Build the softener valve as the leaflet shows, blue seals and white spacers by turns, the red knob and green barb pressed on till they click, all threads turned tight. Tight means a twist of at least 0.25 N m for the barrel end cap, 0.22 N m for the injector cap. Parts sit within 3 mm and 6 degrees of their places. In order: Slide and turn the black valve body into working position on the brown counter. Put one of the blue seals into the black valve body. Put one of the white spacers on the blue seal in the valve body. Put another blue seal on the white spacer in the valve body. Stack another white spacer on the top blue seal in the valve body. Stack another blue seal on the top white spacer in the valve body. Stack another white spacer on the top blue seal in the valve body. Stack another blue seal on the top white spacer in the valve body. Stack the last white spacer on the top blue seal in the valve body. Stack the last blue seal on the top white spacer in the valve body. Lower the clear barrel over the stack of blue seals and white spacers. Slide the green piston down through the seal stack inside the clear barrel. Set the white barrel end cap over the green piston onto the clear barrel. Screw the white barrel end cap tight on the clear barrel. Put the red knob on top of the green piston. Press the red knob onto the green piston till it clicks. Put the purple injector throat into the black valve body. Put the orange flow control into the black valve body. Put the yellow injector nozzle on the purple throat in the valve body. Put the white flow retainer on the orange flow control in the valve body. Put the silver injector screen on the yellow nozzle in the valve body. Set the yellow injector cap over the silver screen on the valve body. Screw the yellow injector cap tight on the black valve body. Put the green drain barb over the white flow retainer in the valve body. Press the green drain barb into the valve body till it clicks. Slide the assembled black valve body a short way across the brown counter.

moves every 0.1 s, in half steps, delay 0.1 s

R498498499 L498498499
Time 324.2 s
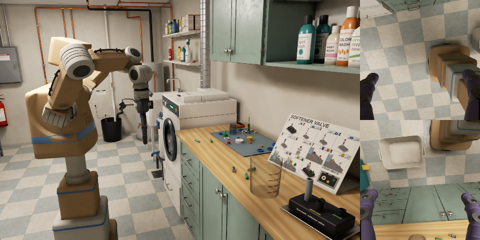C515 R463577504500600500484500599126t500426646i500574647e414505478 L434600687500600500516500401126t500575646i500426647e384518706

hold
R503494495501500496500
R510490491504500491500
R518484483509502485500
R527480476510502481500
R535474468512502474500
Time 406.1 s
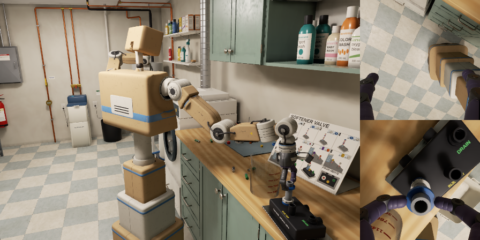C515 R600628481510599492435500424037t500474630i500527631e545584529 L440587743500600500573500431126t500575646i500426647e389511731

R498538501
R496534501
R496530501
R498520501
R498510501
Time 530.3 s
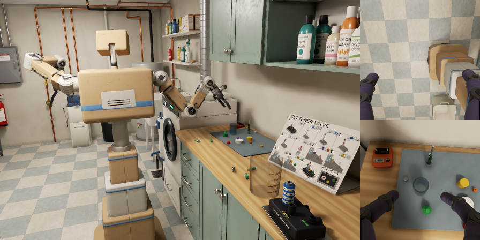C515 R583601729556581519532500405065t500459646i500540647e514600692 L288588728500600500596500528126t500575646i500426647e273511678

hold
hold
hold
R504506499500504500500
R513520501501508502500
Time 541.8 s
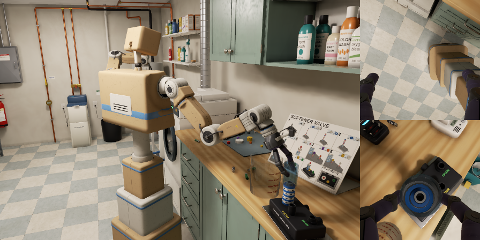C515 R599610482541584465435500424048t500468646i500532646e535593544 L437587754500600500572500431126t500575646i500426647e386511742

R496534499
R496540499
R498540501
R498542501
R498542501
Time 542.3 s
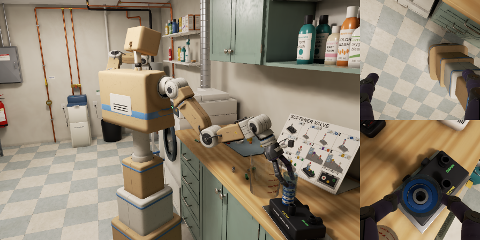C515 R600620482541584465435500424048t500468646i500532646e535596548 L437587754500600500572500431126t500575646i500426647e386511742

R496536501
R496528499
R496518499
R498508501
hold
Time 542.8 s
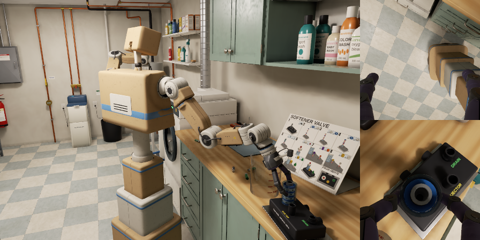C515 R600629482541584465435500424048t500468646i500532646e534598552 L437587754500600500572500431126t500575646i500426647e386511742

hold
R496496499
hold
Rt500508498i500489498
Rt500503500i500496500
R498496501500498500500t500499500i500501500
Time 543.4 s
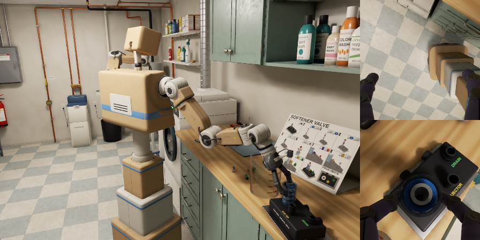C515 R600629482541584465435500424048t500468646i500533646e534598552 L437587754500600500572500431126t500575646i500426647e386511742

Rt500497500i500503500
R496494499500500500500t500495500i500505500
R496486501t500494500i500505500
R494480502t500496500i500503500
R487472507499496498500i500501500
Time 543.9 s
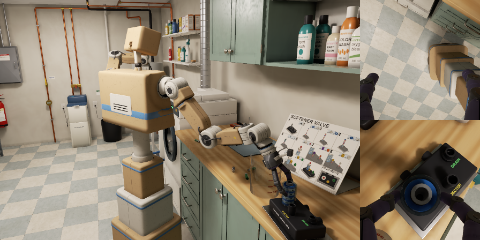C515 R599627482541584465435500424059t500462646i500538647e534598552 L437587754500600500572500431126t500575646i500426647e386511742

R480464511499492498500
R468454521499486498500
R458446528499482496500
R447440534497486497500
R440436540497496495500
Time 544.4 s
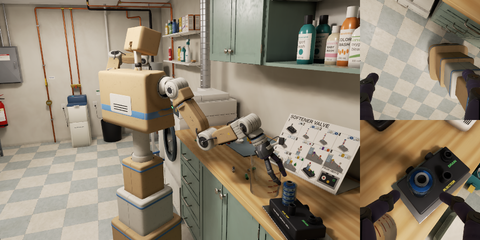C515 R592617487547582468444500417061t500461646i500538647e531600553 L437587754500600500572500431126t500575646i500426647e386511742

R439438545497508495500
R441444544498518494500e439520479
R455460532499518496500e448510476
R469472523499512498500e464504480
R484486510500506500500e484500488
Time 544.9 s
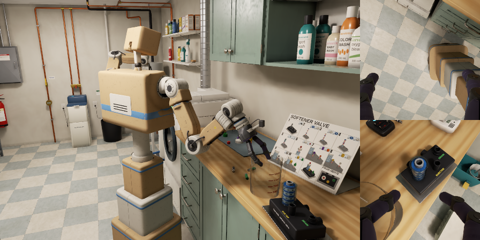C515 R579603497547579461436500423061t500461646i500538647e518606550 L437587754500600500572500431126t500575646i500426647e386511742

hold
hold
R499496498
hold
B501501505
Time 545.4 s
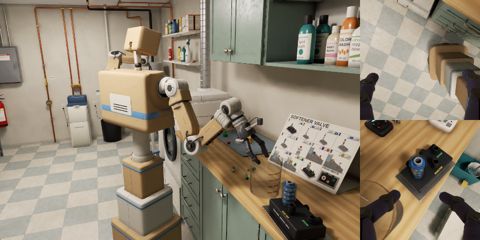C515 R578602498546579460435500424061t500461646i500538647e516606549 L437587754500600500572500431126t500575646i500426647e386511742

B504503513
B506505523
B509507532
B511509541
B514511549
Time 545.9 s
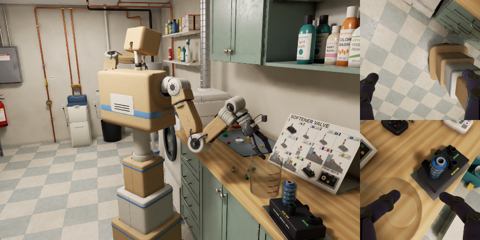C515 R587602513549579464441500419061t500461646i500538647e521606556 L428587758500600500577500437126t500575646i500426647e379511742

B516513557
B517515564
B518516570
B520517574
B521518579
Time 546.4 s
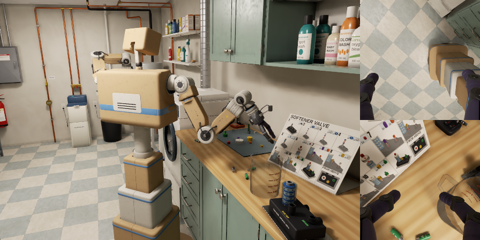C515 R609602561556579476461500408061t500461646i500538647e534606586 L398587763500600500590500456126t500575646i500426647e356511737

B522519581
B522519581
B523520584
B522520583
B521519580
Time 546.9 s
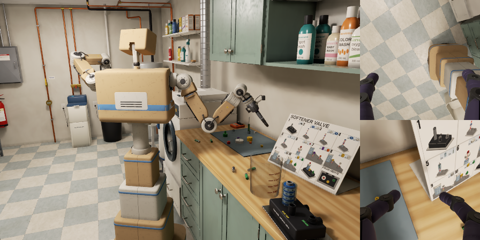C515 R620602630561579494490500401061t500461646i500538647e541606631 L358587759500600500599500485126t500575646i500426647e326511722

B520518577
B520517574
B519516570
B517515564
B515513557
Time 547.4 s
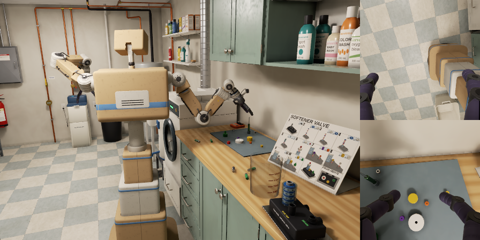C515 R612602692560579510517500402061t500461646i500538647e535606673 L324587746500600500599500512126t500575646i500426647e303511701

B513511547
B511509540
B509507531
B506505521
B503503512
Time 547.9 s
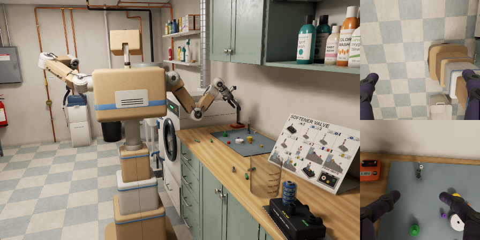C515 R600602725558579519532500405061t500461646i500538647e526606696 L307588734500600500596500527126t500575646i500426647e292511685

hold
hold
hold
hold
hold
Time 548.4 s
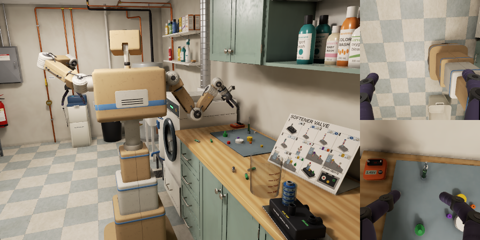C515 R599602728558579520533500406061t500461646i500538647e524606699 L306587733500600500596500528126t500575646i500426647e291511683

hold
hold
R510500499499500502500
R526504504498500507500
R548512508497500511500
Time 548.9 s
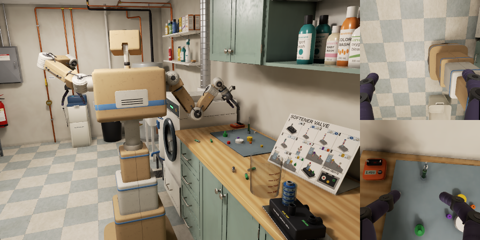C515 R600603728557580520533500406061t500461646i500538647e525605700 L306588733500600500596500528126t500575646i500426647e291511683

R563518512495500514500
R572520514494500516500
R578524515494500518500
R571528512496500516500
R563530511495500514500
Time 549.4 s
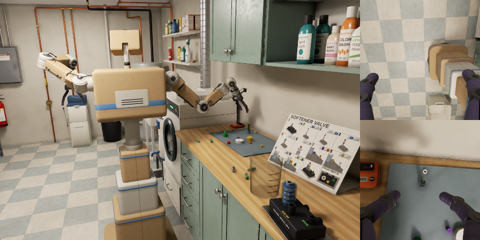C515 R617609732544588516533500406061t500461646i500538647e536595708 L306587733500600500596500528126t500575646i500426647e291511683

R545526507496500509500
R528518503497500505500
R512508499
hold
R499496498
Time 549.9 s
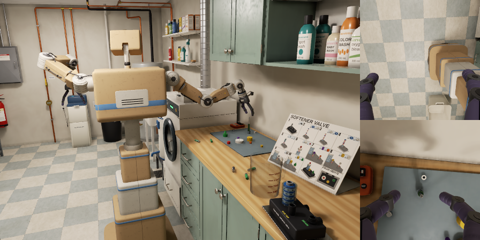C515 R626615734538592513534500406061t500461646i500538647e543586713 L306587733500600500596500528126t500575646i500426647e291511683

hold
R498498499t500506500i500494500
R497504495t500512500i500488500
R496514493t500512500i500488500
R496526493t500513500i500488500
R497536495t500502499i500498499
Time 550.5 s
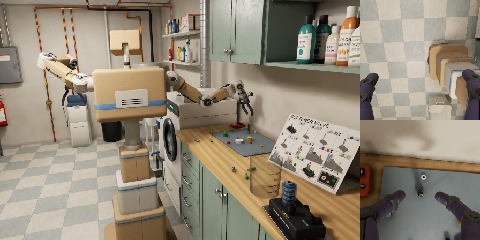C515 R626617734538591513534500406042t500471647i500529647e542587713 L306587733500600500596500528126t500575646i500426647e291511683

R497538497t500506498i500492498
R497530497t500505500i500495500
R499520496t500504500i500496500
R499510496t500502501i500497501
Rt500503499i500495499
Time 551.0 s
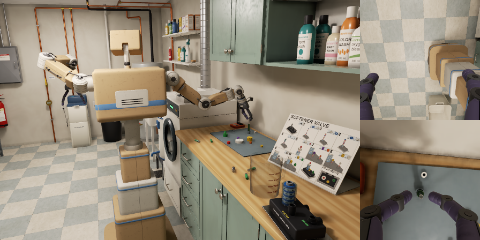C515 R626626733538591514534500406024t500480646i500521646e540590714 L306587733500600500596500528126t500575646i500426647e291511683

Rt500501500i500498500
Rt500503499i500496499
Rt500499501i500501501
Rt500504501i500496501
hold
Rt500505500i500495500
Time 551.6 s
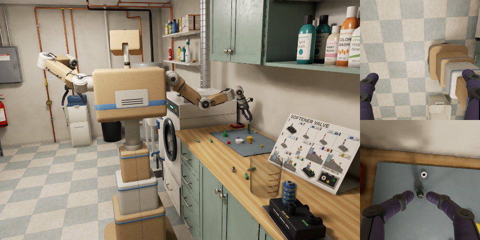C515 R626626733538591513534500406016t500483646i500516647e540590714 L306587733500600500596500528126t500575646i500426647e291511683

Rt500506500i500494500
Rt500506500i500494500
Rt500506500i500494500
Rt500506500i500497500
Rt500504498i500494497
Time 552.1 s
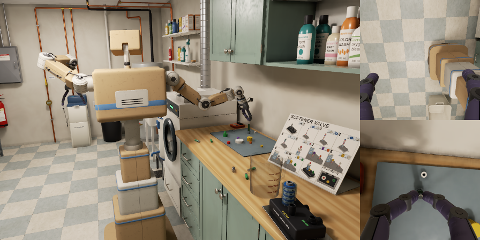C515 R626626733538591513534500406003t500491647i500510648e540590714 L306587733500600500596500528126t500575646i500426647e291511683

Rt500506496i500489494
Rt500508495i500484492
Ri500486494
R498492499t500509496
R498486499
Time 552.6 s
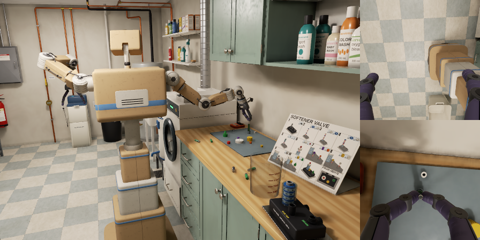C515 R626626733538591513534500406001t500491646i500509646e540590714 L306587733500600500596500528126t500575646i500426647e291511683

R499476496
R499466496502502499500
R497460497501502498500
R497452495502502493500
R491442488505504486500
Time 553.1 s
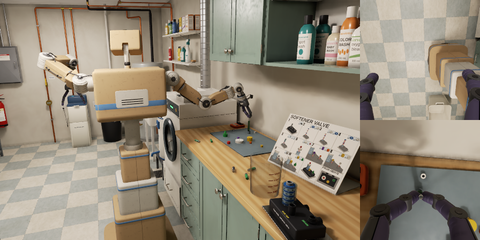C515 R625619733540591514533500405001t500491646i500509647e541589713 L306587733500600500596500528126t500575646i500426647e291511683

R487432483507504480500
R485426481508506475500
R484422479509508471500
R482424480508508469500
R482430480508508469500
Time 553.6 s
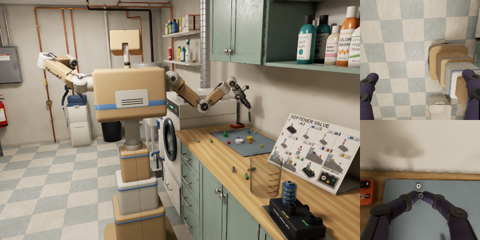C515 R623601729559579517527500404001t500491646i500509647e537594709 L306587733500600500596500528126t500575646i500426647e291511683

R484432479508508469500
R486432477508508469500
R486432479508508469500
R487438481507508471500
R488454485505506478500
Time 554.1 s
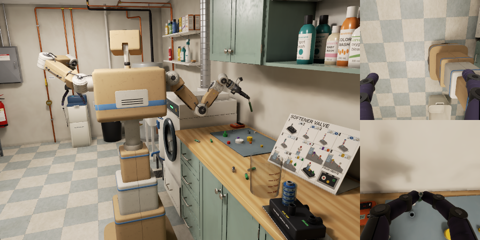C515 R619583724580558517520501402001t500491646i500509647e533599702 L306587733500600500596500528126t500575646i500426647e291511683

R493470489502504485500
R496484493
hold
hold
hold
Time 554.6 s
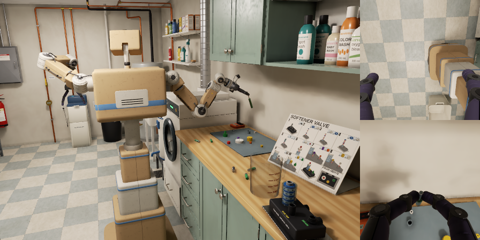C515 R618578723585550516518500402001t500491646i500509647e532600698 L306587733500600500596500528126t500575646i500426647e291511683

B498500498
B494500490
B487501478
R500496494 B479502466
B472503456
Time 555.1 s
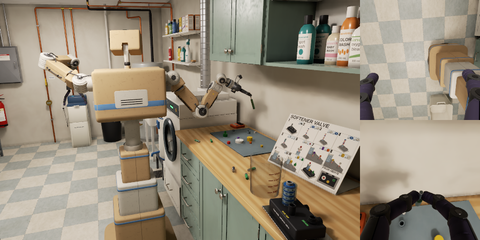C515 R621578711586550512514500401001t500491646i500509647e533600692 L310588735500600500597500524126t500575646i500426647e292511684

B466503446
B462504439
B457505432
B454505426
B451505422
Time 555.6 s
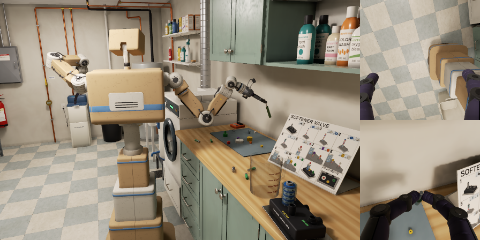C515 R627578646586550493492500400001t500491646i500509647e537600650 L329587737500600500600500502126t500575646i500426647e300511691

B449506418
B450506419
B452506422
B453506425
B457505432
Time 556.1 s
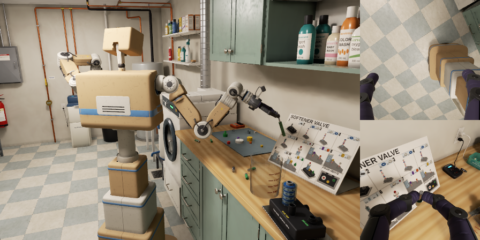C515 R613578560580550468463500407001t500491646i500509647e528600590 L354587735500600500596500473126t500575646i500426647e314511700

B461504437
B466503445
B471503454
B478502465
B485501476
